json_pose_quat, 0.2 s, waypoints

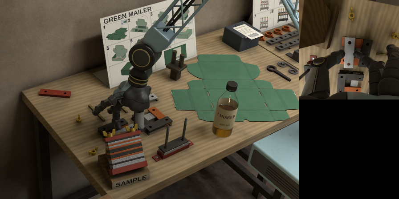R 539 400 43, 1 21 -98, 100 9 3, 23, tips 0 -24 175, 30 112 166, 0 22 177, -30 107 171. Base. Camera -396 1070 1030, 62 -51 -60, -58 -81 8
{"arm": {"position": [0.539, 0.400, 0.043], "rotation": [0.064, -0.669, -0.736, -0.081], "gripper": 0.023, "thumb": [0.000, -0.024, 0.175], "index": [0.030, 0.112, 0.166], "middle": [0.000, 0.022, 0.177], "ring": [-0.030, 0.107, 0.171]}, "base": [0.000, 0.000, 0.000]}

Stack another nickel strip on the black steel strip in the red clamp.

{"arm": {"position": [0.536, 0.398, 0.088], "rotation": [0.064, -0.674, -0.731, -0.082], "gripper": 0.008, "thumb": [0.000, 0.003, 0.163], "index": [0.030, 0.104, 0.171], "middle": [0.000, -0.019, 0.155], "ring": [-0.030, 0.109, 0.169]}}
